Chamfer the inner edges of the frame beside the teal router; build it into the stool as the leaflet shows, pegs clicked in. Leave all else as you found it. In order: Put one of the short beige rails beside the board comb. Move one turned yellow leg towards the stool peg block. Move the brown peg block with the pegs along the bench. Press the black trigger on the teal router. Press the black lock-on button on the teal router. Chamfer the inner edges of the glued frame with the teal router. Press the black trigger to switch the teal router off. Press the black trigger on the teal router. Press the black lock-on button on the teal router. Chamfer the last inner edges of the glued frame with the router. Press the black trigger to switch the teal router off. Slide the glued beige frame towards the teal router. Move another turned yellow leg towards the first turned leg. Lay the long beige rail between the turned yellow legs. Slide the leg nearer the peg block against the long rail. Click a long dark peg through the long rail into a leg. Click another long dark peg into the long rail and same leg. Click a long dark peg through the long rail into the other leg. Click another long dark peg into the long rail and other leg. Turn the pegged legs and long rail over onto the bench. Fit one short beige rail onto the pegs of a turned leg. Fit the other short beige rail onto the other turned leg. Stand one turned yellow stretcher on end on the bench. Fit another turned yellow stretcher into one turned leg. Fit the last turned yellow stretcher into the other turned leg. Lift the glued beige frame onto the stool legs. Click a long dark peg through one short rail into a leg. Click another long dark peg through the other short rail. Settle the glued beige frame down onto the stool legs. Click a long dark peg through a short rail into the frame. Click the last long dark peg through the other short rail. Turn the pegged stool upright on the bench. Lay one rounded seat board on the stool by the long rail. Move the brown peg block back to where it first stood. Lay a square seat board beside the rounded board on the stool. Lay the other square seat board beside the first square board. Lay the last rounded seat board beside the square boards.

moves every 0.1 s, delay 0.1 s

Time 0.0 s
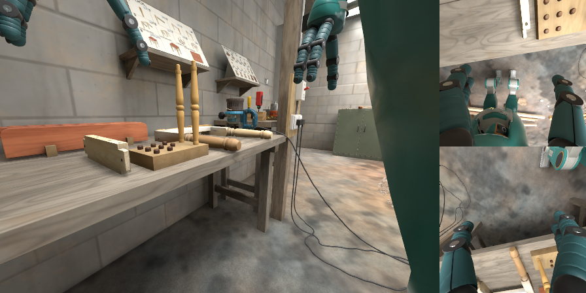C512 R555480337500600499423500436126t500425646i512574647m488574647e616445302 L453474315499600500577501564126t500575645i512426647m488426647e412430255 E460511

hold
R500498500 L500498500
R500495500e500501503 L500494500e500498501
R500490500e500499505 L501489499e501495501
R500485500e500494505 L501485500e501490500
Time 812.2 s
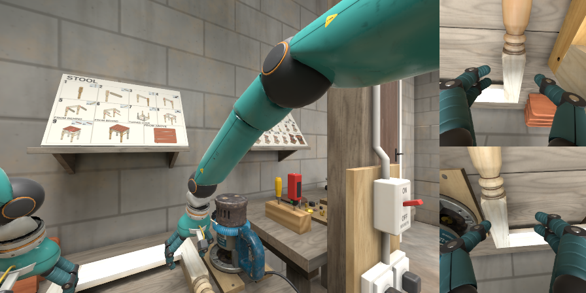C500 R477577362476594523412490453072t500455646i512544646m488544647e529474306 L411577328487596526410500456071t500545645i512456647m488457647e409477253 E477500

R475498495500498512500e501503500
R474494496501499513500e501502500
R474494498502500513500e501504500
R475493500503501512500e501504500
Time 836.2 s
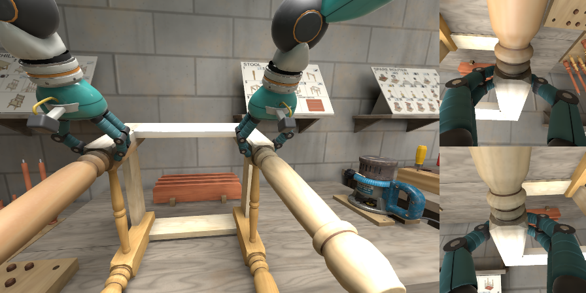C510 R523515342489584554401496487046t500463645i512526646m488526647e590437280 L441516332494585553401501488045t500531645i512468646m488468647e399429254 E495510

hold
R500497500
R500497500500501500500 L499497500
L499497500500500500500
R500498500500500499500
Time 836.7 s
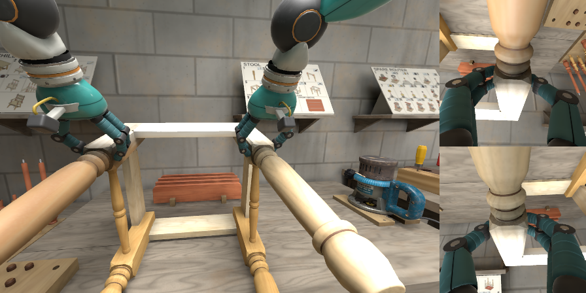C510 R522515342490584553401496488046t500463645i512526646m488526647e590437280 L440516332494585553401500488045t500531645i512468646m488468646e399429254 E495510

hold
R500497499500501499500 L500499500499500500500
R501497499499501499500 L500500500499500499500
R500497500499500499500 L499500500499500499500
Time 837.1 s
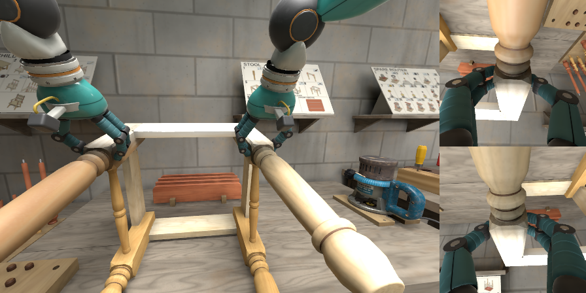C510 R522515343490585552401496488046t500463645i512526646m488526647e589437280 L440516332494585552401501488045t500531645i512468646m488468646e399429254 E495510

R500497500499500499500 L499499499499500499500
R500497499499501499500 L499499499499500499500
R500497499 L499499500
L499499501
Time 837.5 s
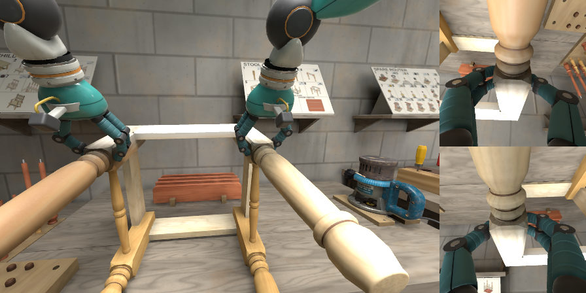C510 R522514343491586550401497488046t500463645i512526646m488526647e589436280 L440517332496587550401502489045t500531645i512468646m488468646e399430254 E495510

R500498500501501499500 L499499501500501500500
L498498501
R499498499 L498498501
R499498499500501500500 L498498501
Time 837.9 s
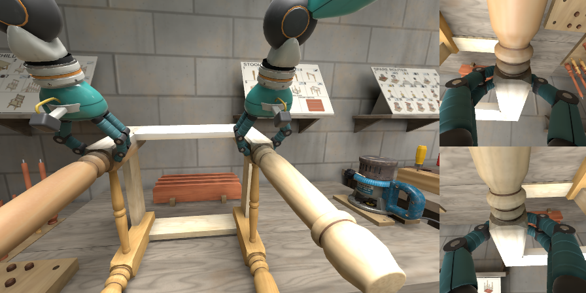C510 R522514343492586550401498489046t500463645i512526646m488526647e588436280 L440517333497587549401502489045t500531645i512468646m488468646e398430255 E495510

L499498501
hold
L500499499
R501498499501501499500 L500500499
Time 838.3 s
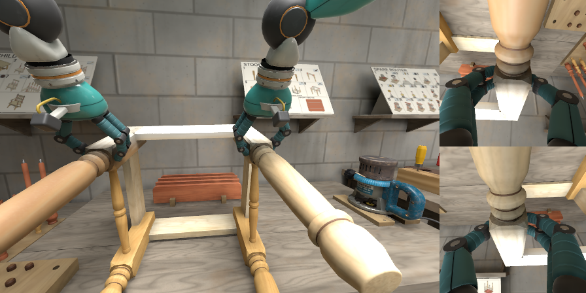C510 R522514343493586550401498489046t500463645i512526646m488526647e587436281 L439517334497587549401502490045t500531645i512468646m488468646e398430255 E495510

L499500499500500499500
L499501499
L499501499
hold
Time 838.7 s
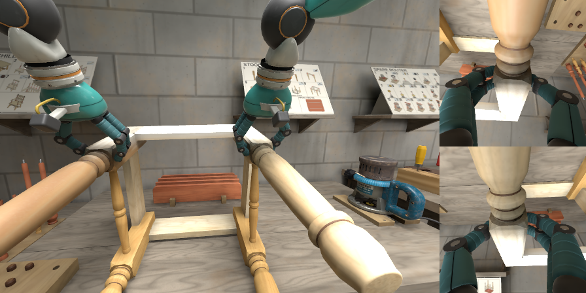C510 R522514343493586550401498490046t500463645i512526646m488526647e587436281 L439517334498587549401503490045t500531645i512468646m488468646e398431255 E495510

hold
L499501499
R500498500
Re497497499
L499501500
hold
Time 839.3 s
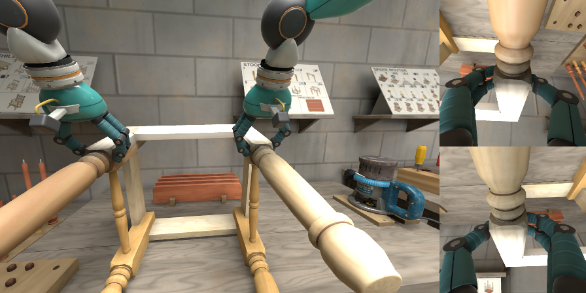C510 R522515343493586550401498489046t500463645i512526646m488526647e587436281 L439517333498587549401503490045t500531645i512468646m488468646e398431255 E495510

R501499500500500499500
hold
hold
hold
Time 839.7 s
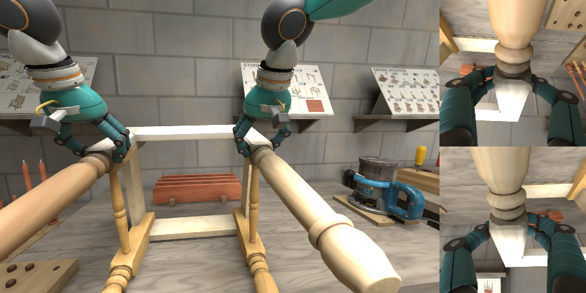C510 R522515343493586550401499489046t500463645i512526646m488526647e587436281 L440518333498587549401503490045t500531645i512468646m488468646e398431255 E495510

R500498499 L499499499
R500498498 L500498498
L500498499
hold
hold
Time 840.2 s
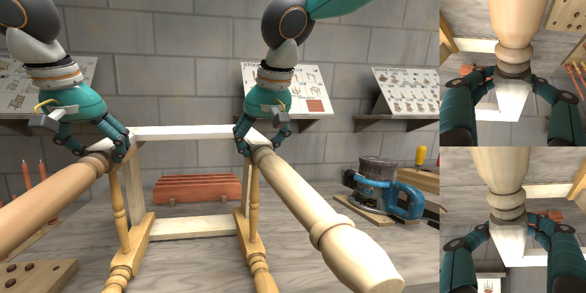C510 R522515342493586550401499489046t500463645i512526646m488526647e587436280 L440517333497587549401503490045t500531645i512468646m488468646e398431254 E495510

R501499501502500501500 L501496499502500501500
R502499503504499502500 L502494499504499502500e499500499
L502494499504499502500
R501499500
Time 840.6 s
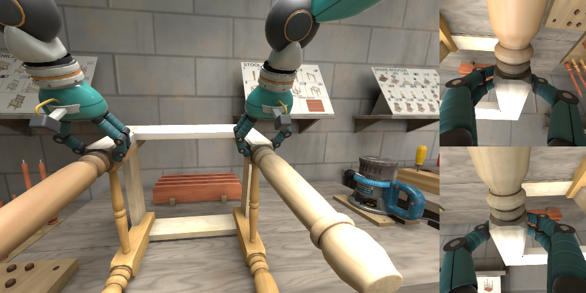C510 R522515343491585552401497488046t500463645i512526646m488526647e588437280 L440517333495585552401501489045t500531645i512468646m488468646e398431254 E495510

hold
hold
hold
hold
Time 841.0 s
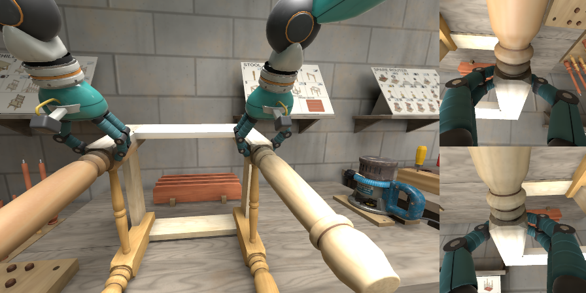C510 R522515343491585552401497488046t500463645i512526646m488526647e588437280 L440516333495585552401501489045t500531645i512468646m488468646e398431254 E495510

L500498499500500500500
hold
R500498498 L500499499
hold
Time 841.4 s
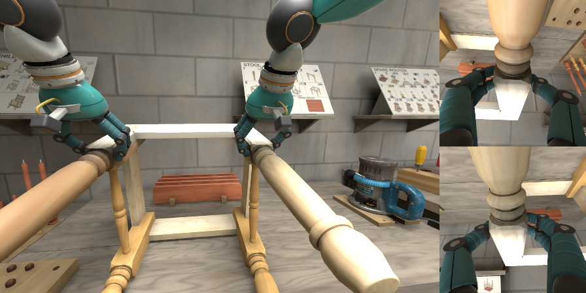C510 R522515343491585552401497488046t500463645i512526646m488526647e588437280 L440516333495585552401501489045t500531645i512468646m488468646e398431254 E495510

L500499498500500499500
R500498499500500499500
R500498499499500499500 L500499499499500500500
L500499499499500500500
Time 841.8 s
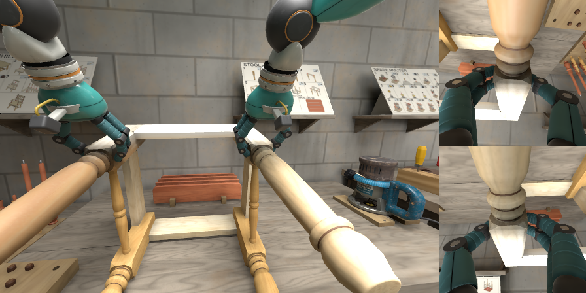C510 R522515343491585552401497488046t500463645i512526646m488526647e588437280 L440517333496586552401502489045t500531645i512468646m488468646e398431254 E495510

R501498499500501499500 L500499499500500499500
R500498499 L500499500500500499500
L499499500
L499499501500501500500
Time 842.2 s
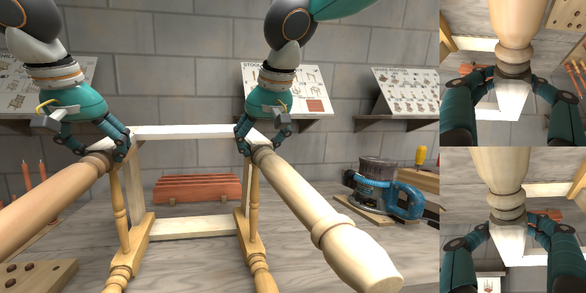C510 R522515343492586551401498488046t500463645i512526646m488526647e588436280 L440517333496586550401502489045t500531645i512468646m488468646e398431254 E495510

R499499500500501500500 L499498502
L498498502
R499498500
R499498500501501500500 L499498501
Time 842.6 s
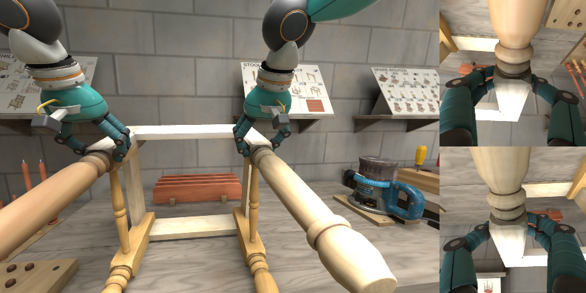C510 R522515343492586550401498489046t500463645i512526646m488526647e587437281 L439517334497586550401502490045t500531645i512468646m488468646e398432255 E495510

L499498502501501500500
R500498500 L499499501
R500498500500501499500
L499500500500500499500
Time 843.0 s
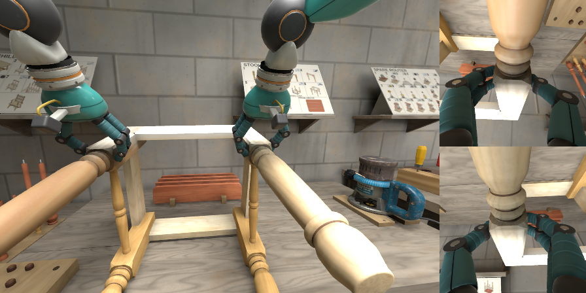C510 R521515343493586551401498490046t500463645i512526646m488526647e587437281 L439517334497586551400502491045t500531645i512468646m488468646e397432255 E495510

R500498499501500499500 L500501500
L500501499
L500502499
R500498500500500499500 L499502499500500499500
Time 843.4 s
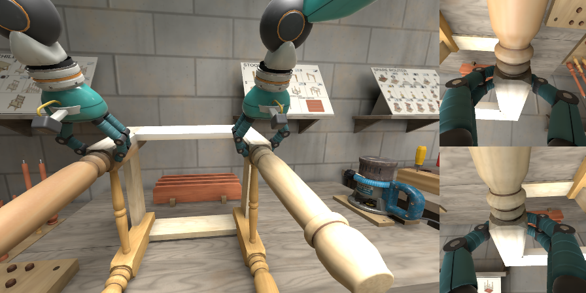C510 R521515343493586551401498490046t500463645i512526646m488526646e586437281 L439517335498586550400503491045t500531645i512468646m488468646e397432255 E495510

hold
L499503500
hold
hold
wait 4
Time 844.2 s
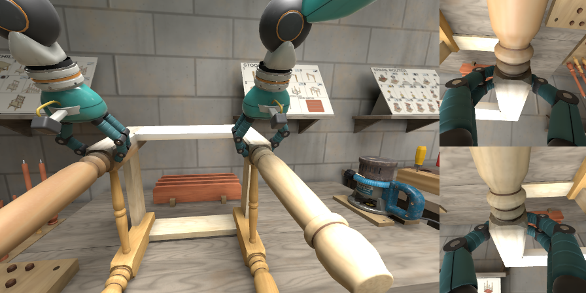C510 R521515343493586550401498489046t500463645i512526646m488525646e586437281 L439517334498586550400503491045t500531645i512468646m488468646e397433255 E495510

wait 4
R500498501 L500502500
L500502500499500499500
R501498501500500499500
R501497501 L500501500499499500500
hold
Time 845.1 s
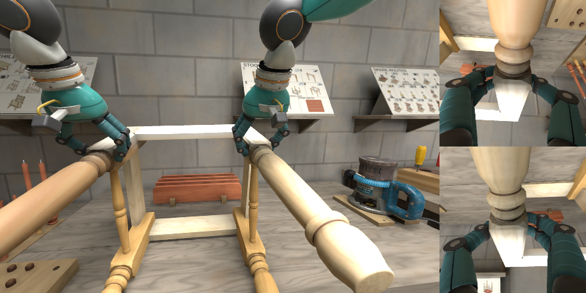C510 R521515344493586550401499489046t500463645i512526646m488526646e586437281 L439517334498587550401504490045t500531645i512468646m488468646e397433255 E495510

R501498501500500499500 L500501500
L500500499
R500498499500501499500
R500498498 L499500500500501500500
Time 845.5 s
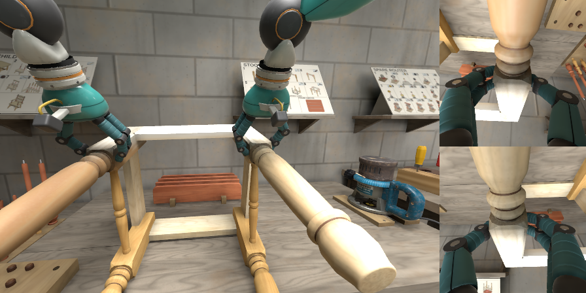C510 R522515344494587549401499489046t500463645i512526646m488526646e586437281 L439517334498587549401503490045t500531645i512468646m488468646e397432255 E495510

R500498498500501500500 L498499501
R500498498
R500498497t500532491i500476492m500471487 L499498499500501500500
R500498497501501499500 L499498499
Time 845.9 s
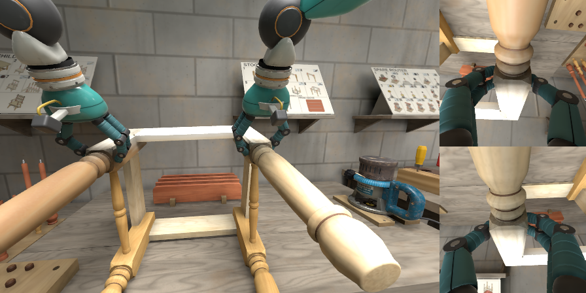C510 R521514343494587549401499490046t500463645i512526646m488526647e586436281 L439518334498587549400503491045t500531645i512468646m488468646e397433255 E495510

hold
L500498499
R502499500 L501498498501499500500
L501498498
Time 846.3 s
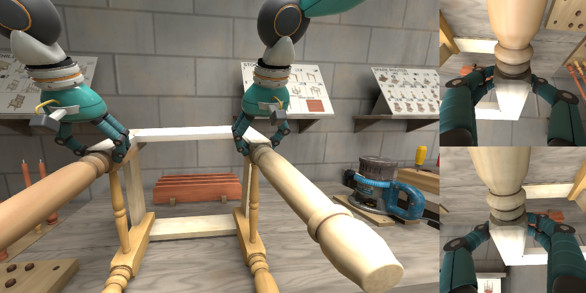C510 R521514343495587549400500490046t500463645i512526646m488526646e586436281 L439518334499588548400504491045t500531645i512468646m488468646e397433255 E495510

R502499500500500500500 L501498498
R502499500 L501498498
R502499500501500500500 L501498499500499500500
hold
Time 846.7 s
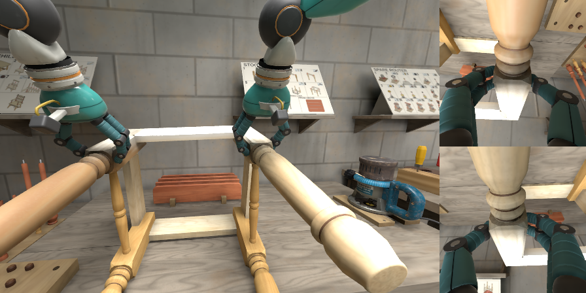C510 R522514343494587549401499489046t500463645i512526646m488526646e586436281 L440518333498587548401504490045t500531645i512468646m488468646e397433255 E495510

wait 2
R502499499 L501498499
R504499499 L503498499501501500500
R506499498 L505498499
R507499497501501500500 L506498500
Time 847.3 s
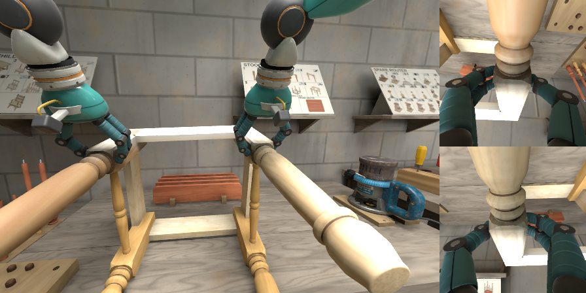C510 R522515343494587549401500489046t500463645i512526646m488525646e587436280 L440518333499587548401504490045t500531645i512468646m488468646e397432255 E495510

R507499498 L506498500501500501500
R505499499501501501500 L504498499
L501498499501501500500
L500498499
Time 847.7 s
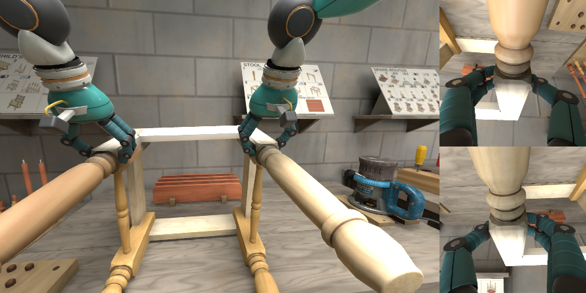C510 R525515342494587549401499490046t500463645i512526646m488525646e589436280 L443518333498587549401503490045t500531645i512468646m488468646e399432256 E495510

hold
R501498499
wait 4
R501499499
hold
R501500500e499497499 L500499500500500501500
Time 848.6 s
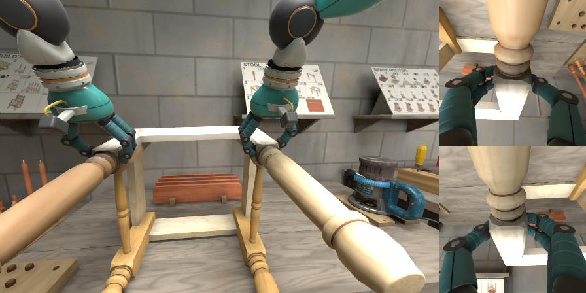C510 R525515342494587550401499490046t500463645i512526646m488525646e589436280 L443518333498587549400503491045t500531645i512468646m488468646e399432256 E495510

R501500500
R501500500
R501500500500500501500
hold
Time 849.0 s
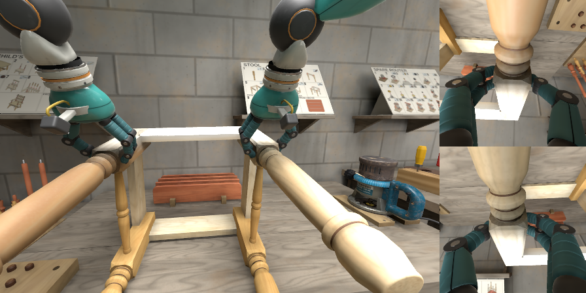C510 R525516342494587550401499490046t500463645i512526646m488525646e589436280 L443518333498587549400502491045t500531645i512468646m488468646e399432256 E495510

R501498501 L500498500
R501498501 L500498500500499500500
R501498501 L501498499
R502498502500499500500
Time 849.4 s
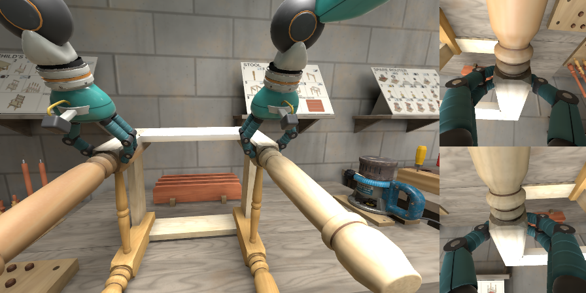C510 R525516343493587549401498490046t500463645i512526646m488525646e589437280 L443518334497587549401502490045t500531645i512468646m488468646e399432257 E495510

L501498500500499500500
R501497501
R501497501 L500497500500500500500
R500498500500500500500
